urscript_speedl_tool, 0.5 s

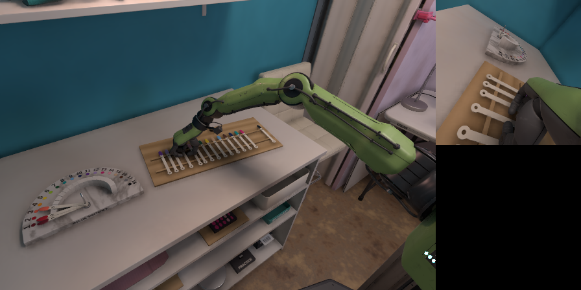R -96 647 705, -2 100 -1, -96 -2 -26, 6, tips 17 32 106, 18 62 108, 6 43 74, -10 40 66. Base. Camera 659, 3 64 77, 100 -4 0

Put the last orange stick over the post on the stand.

speedl(in_tool([0.000, 0.000, 0.004, 0.00, 0.00, 0.01]), a=5)
rq_move(243)
set_thumb([0.000, 0.004, 0.000])
set_index([0.001, -0.003, 0.001])
set_middle([0.000, 0.000, 0.000])
set_ring([0.000, 0.000, 0.000])
set_base([0.000, 0.000, 0.000])
